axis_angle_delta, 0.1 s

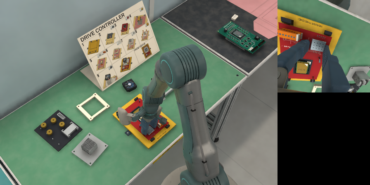R 412 -68 34, 0 13 -99, -8 99 13, 43. Base. Camera -120 407 1273, 46 -38 -80, -63 -78 1

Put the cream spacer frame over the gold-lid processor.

position: 0.0 0.0 0.4; rotation: 0.71 0.70 0.04 0.1
